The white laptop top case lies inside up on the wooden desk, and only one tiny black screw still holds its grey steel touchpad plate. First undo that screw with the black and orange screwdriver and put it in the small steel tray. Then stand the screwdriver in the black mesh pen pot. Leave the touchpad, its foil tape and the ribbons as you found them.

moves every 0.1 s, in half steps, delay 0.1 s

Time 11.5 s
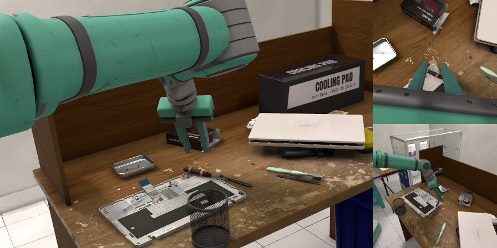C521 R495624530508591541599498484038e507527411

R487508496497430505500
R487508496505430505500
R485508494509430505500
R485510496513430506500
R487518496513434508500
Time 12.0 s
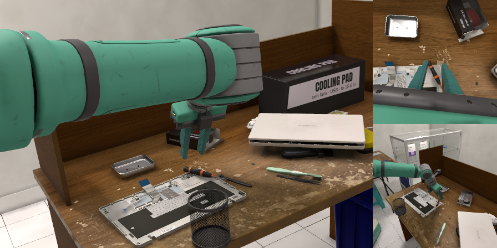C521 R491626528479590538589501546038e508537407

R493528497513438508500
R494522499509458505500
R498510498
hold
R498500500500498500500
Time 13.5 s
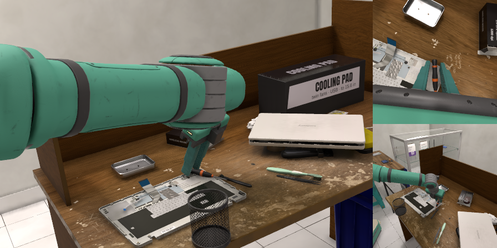C521 R489637527467590528565500576027e496548415

hold
R500500500500500500495
hold
R500498500500500500495
hold
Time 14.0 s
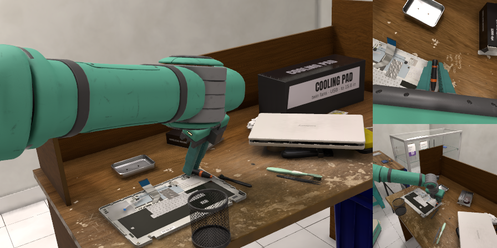C521 R489637527467590528565500576015e496548415

R500500500500500500495
hold
R500500500500500500495
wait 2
R490480502495518495509
R480462501488540492500
R472466501484554490500
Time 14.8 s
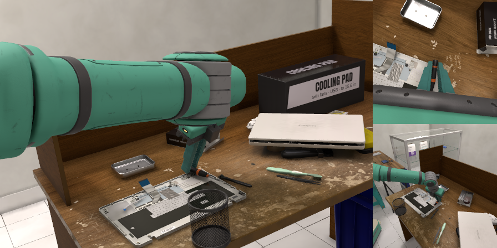C521 R488634528472591529572500569015e498546414

R467482499485560494500
R464488500485566494500
R463488498485572492500
R459492499483574495500
R459498499482574501500
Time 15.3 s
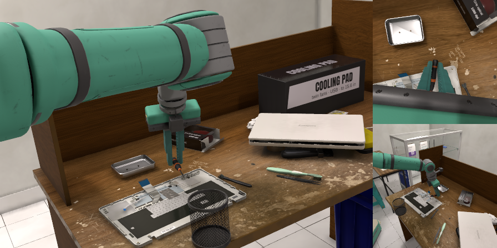C521 R480630527493596527597501522015e499533417

R457504497482574503500
R453508496483574505500
R451508496483574505500
R453510496481574505500
R451522496483576507500
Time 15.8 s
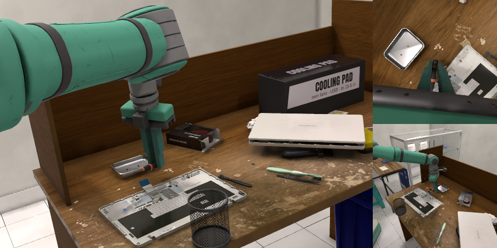C521 R466631526503600509586502449015e482532427

R451538496487574508500
R465538498493552505500
R484528499498522502500
R498516500
R502514502
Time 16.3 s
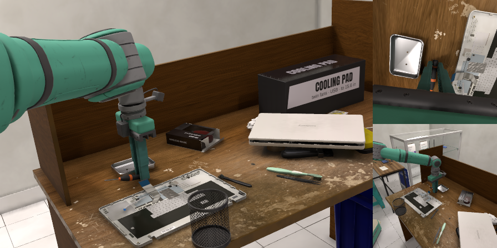C521 R457639526500600500555500416016e464539433

hold
R500506500
hold
hold
R513476504506500489504
R525446506512502478500
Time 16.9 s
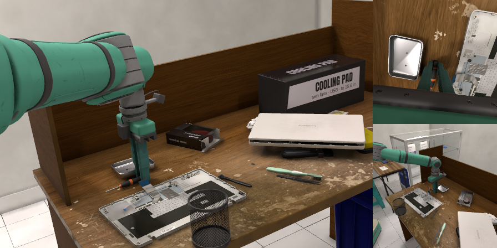C521 R458640526500600500555500416015e463541433

R537426506518504475500
R558426506519504468500
R585424512524506461500
R603432519527508455500
R615442519526510451500
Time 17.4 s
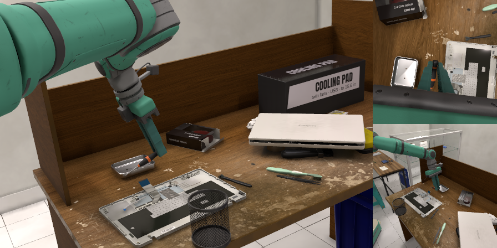C521 R474621529531593519551500414015e479521430

R615452519526510447500e504482497
R615460519527510445500e506520497
R607472519529510442500e498546502
R594480517529508440500e485562507
R575492514528506438500e465582510
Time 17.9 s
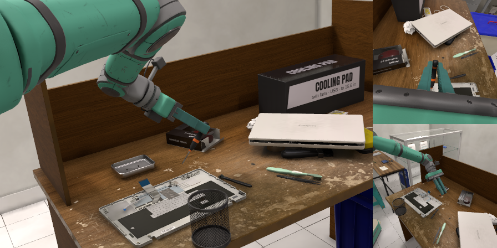C521 R504610534572560534543500410015e481519429

R558504508528504438500
R535512504528502438500
R517516503525502445500
R502512500514502465500
hold
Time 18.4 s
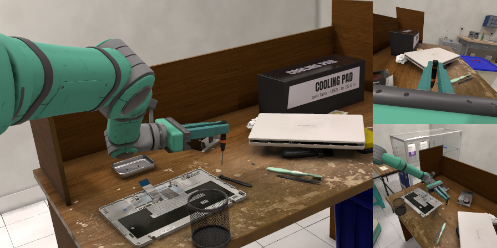C521 R515612536591508540540500409015e466545431

R500500498502500498500
hold
hold
R500506500500500500509
R500512500
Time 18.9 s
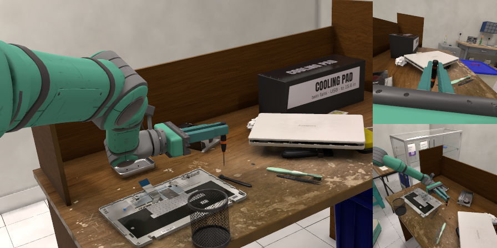C521 R515612536591505540540500409015e463549431

R493510497
R487504494
R480506491
R476506490
R474508488496500503500
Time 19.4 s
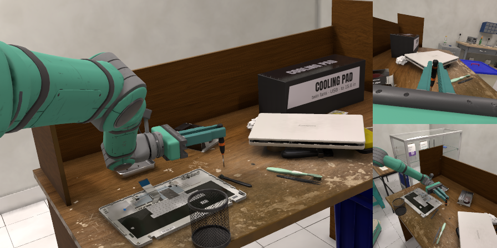C521 R513613534591504540540501409016e462550431

R469510487497500507500
R474512488496502511509
R480512489494502515500
R491508493496500511500
R500502498497500505500
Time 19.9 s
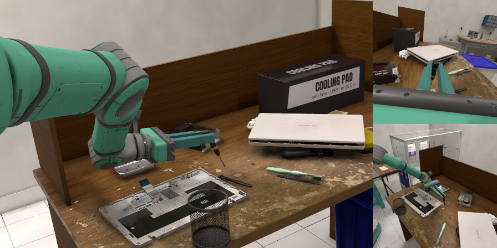C521 R506616531591513540540501408016e464546432

R498500500
hold
hold
hold
hold
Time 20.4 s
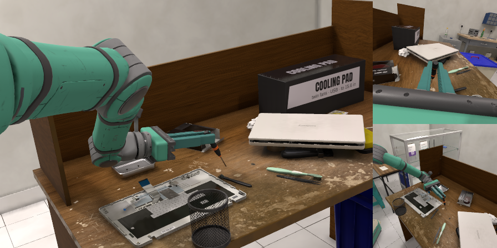C521 R506616531591514540540500408016e465544432

hold
hold
hold
hold
R490500504
hold
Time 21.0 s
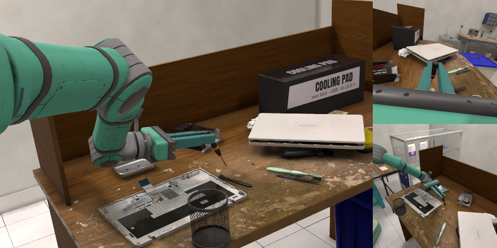C521 R506616531591514540540500408015e465544432

hold
hold
hold
R495504497496500513500
R489508494490500526500
R487508492485500533500
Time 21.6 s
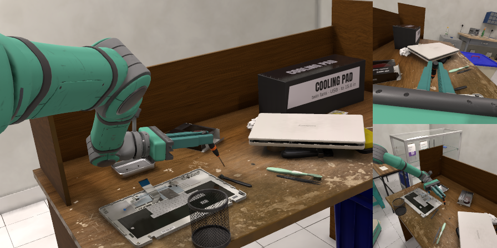C521 R504616532590517540540500409016e466543432

R485512494482500538500
R489510496482500539500
R493508497482500539500
R495508497482500539500
R493506497484500539500
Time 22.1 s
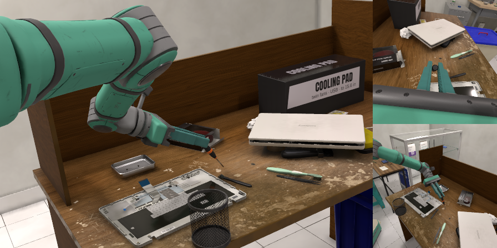C521 R501618530580548535540500409016e478531429

R493506497486500537500
R496504499485500533500
R493502497488500526500
R498502498491500520500
R502502500496500513500
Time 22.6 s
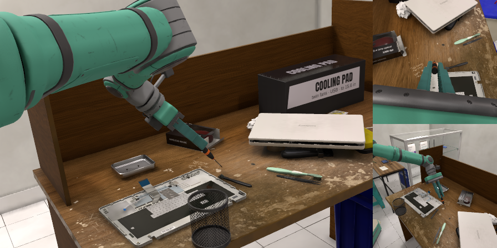C521 R499620529558577526540500409016e485528426

R504502501
hold
R502500500
R499492494498498498500
R480464489488482498500
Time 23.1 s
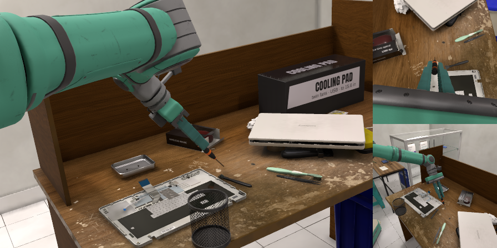C521 R500620529554581524540501408016e487528425

R464430478475464498500
R452424468462446502500
R447438462453434508500
R451460462452428516500
R455478463456428528500
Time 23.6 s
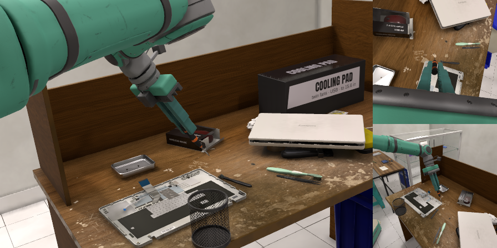C521 R490606523545587521571480432015e493514422

R463494464458430538500
R468508467460432541500
R474532476469446536500
R481548483480466528500
R488542490489484516500
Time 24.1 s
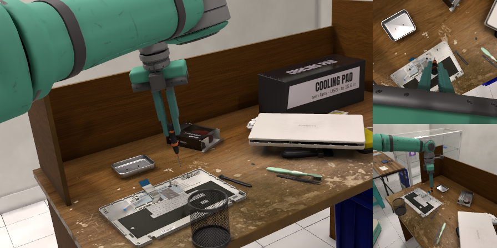C521 R481606514507600504600493493015e498518419

R497526494495494505500
R498512500498498500500
hold
R500500500
hold
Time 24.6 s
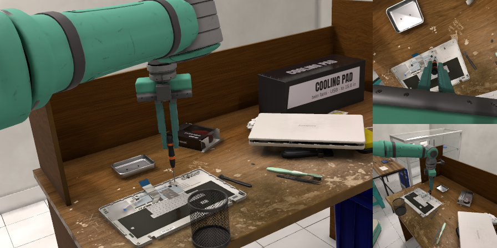C521 R479612513500600498600500501015e495523420

hold
hold
R502500500
R506500499
hold
hold
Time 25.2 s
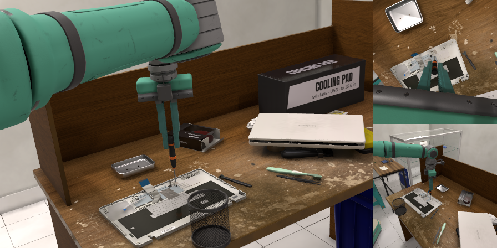C521 R480613513500600498600500501015e496523420

hold
R502500498498546500500
R506500497498592500500
R506498497500610500500
R504498497500610500500
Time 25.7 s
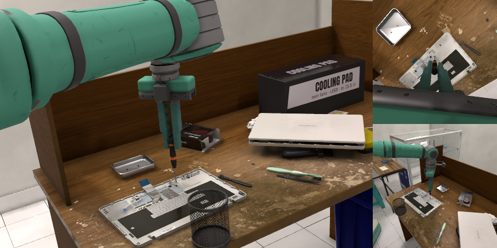C521 R481613512499600498591500458015e496523420

R502500498500610500500
R502500498500610500500
R503498495500612500500
R501498496500612500500
R499500496498610500500
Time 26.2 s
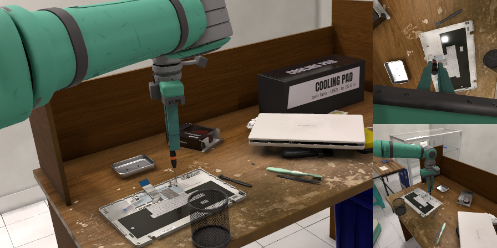C521 R482612511498600500510500401015e499521418

R497500496498610500500
R497500496500612500500
R498500498500604500500
R500500500500566500500
hold
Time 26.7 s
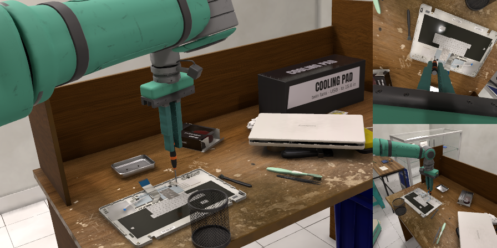C521 R481613511498600502424500435015e500519417

hold
R500500498500500500500
hold
hold
R500504500
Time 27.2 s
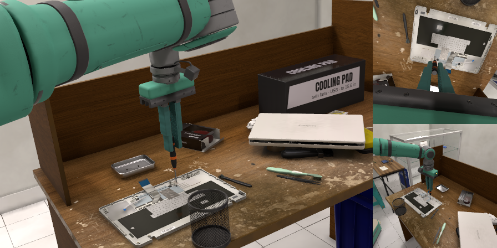C521 R481613510499600502421500439015e501518417

R498508498
R498508498
R500506500
R502506500
R500508500
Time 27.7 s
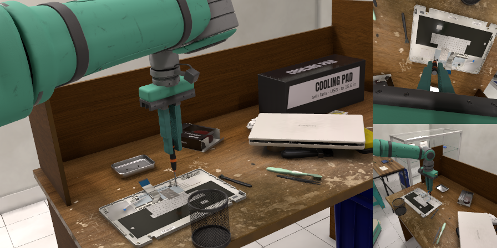C521 R481614510499600502421500439015e500519417

R500514500
R500522500
R500526500
R500524500
hold
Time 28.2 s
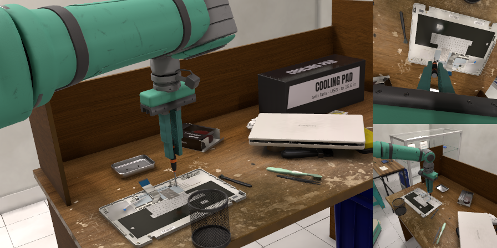C521 R481618510498600502421500439016e500521417

hold
hold
R500502500500500500490
hold
hold
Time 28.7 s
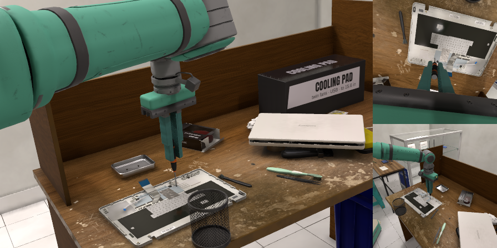C521 R481619510498600502421500439015e500522417

R500504500
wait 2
R500504500502456500500
R502504502500410500500
R503504504500390500500
R501504504500388500500
R500504502500388500500
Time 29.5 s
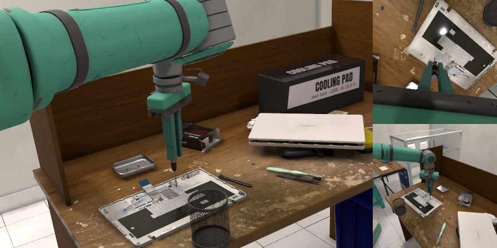C521 R481619511497600501453500412015e499524417

R501504504500386500500
R498504502500384500500
R498504502500384500500
R496504503500384500500
R496504503500382500500
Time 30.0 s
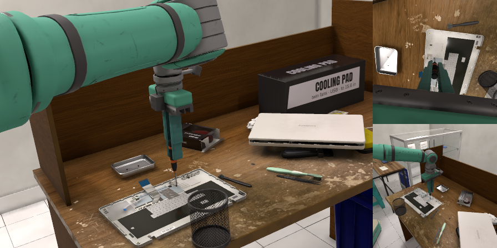C521 R481619512498600499562500421015e496526419

R496504501500382500500
R496504501500384500500
R496504499498384500500
R496504499498384500500
R496504499498384500500
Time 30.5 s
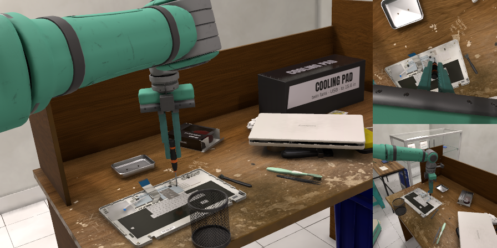C521 R480619512501600498599500517015e494526421

R495504497500384500500
R497504496500382500500
R499504494498382500500
R499504496498384500500
R499504494500384500500
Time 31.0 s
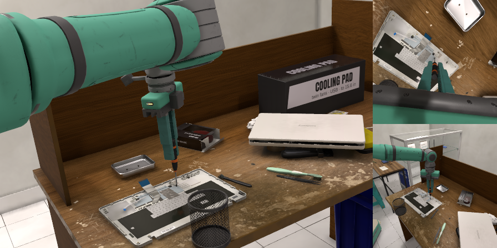C521 R479619512503600499542500591015e496526420

R501504494500384498500
R501504494500384498500
R503504495498384500500
R504504497498384500500
R504504497498384498500
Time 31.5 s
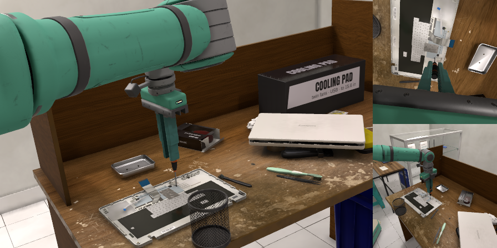C521 R479619511502600503440499580015e500526417

R504504497500386498500
R504496497500422498500
R502486498500468500500
R500486500500492500500
R500492500
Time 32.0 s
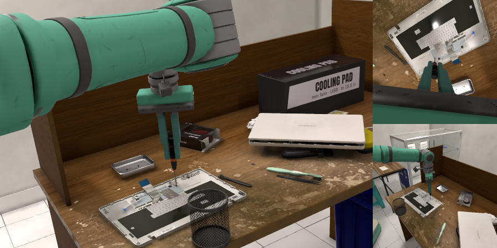C521 R480618510500600503400500505015e501526416

hold
hold
R498504502500548500500
R496506503500596500500
R496504503500614500500
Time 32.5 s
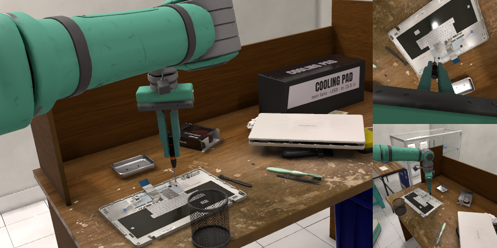C521 R480617510500600503402500518015e501526416

R498500502500614500500
R499500504500614500500
R499500504500614500500
R499500504500614500500
R501500504500616500500
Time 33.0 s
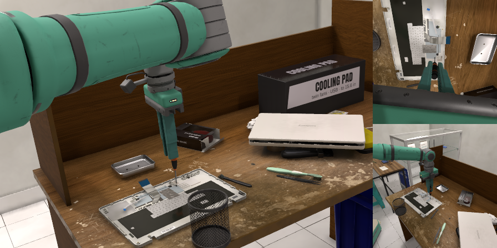C521 R479618511503600501467500595015e498525418

R501500504500616500500
R501500504502614500500
R503500504502614500500
R505498503500616500500
R504500501500616500500
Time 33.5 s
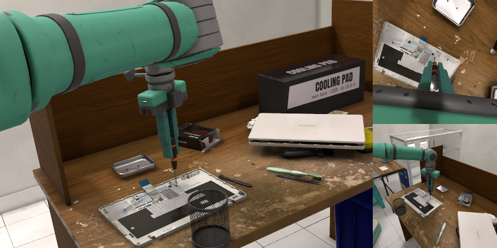C521 R479618512502600498568500574015e495525420

R504500499500614500500
R504500499500614500500
R504500499500614500500
R504500499500614500500
R504498497500616500500e511502492
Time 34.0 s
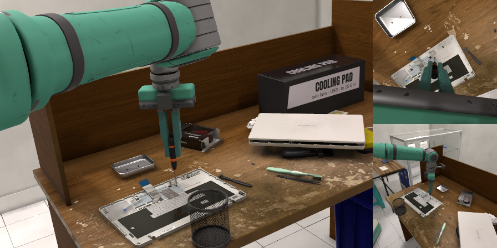C521 R480618512499600497599500486015e495525421

R501498496500616500500
R501500496500614500500
R501500496500614500500
R499500496500616500500
R499500496500614500500
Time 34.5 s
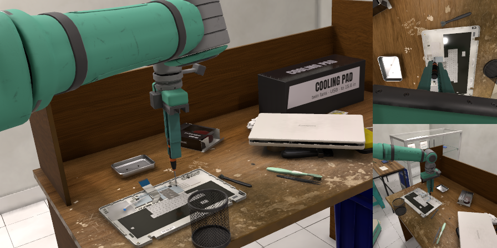C521 R481618511497600499535500406015e498524418

R499500496498610500500
R499498496498610500500
R498498498500606500500
R498504498500572500500
R498512498500530500500
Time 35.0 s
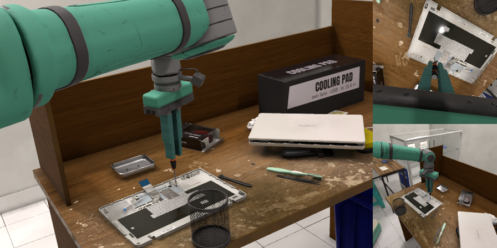C521 R481618510498600502430500429015e500521417

R498510500
hold
hold
hold
R500504502500454502500
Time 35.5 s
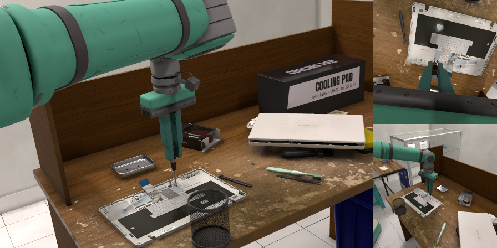C521 R481619510498600502421500439015e500521417

R502504502500408502500
R503504504502392500500
R501504504502390500500
R501504504500386500500
R501504504500384500500
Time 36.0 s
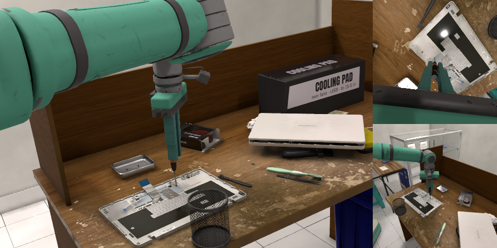C521 R481619511497600500481500402015e499524418

R499504504500382500500
R499504504500382500500
R496504503500384500500
R496504503500384502500
R496504503500382502500
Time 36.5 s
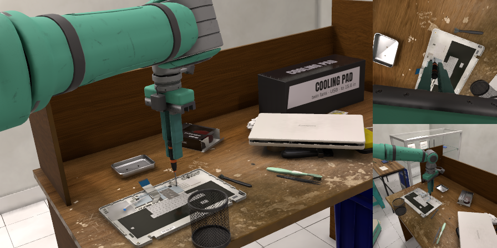C521 R481619512499600497577499436015e495526420

R496504501500382502500
R496504501500382500500
R496504499500382500500
R496504499500384500500
R495504497500384500500
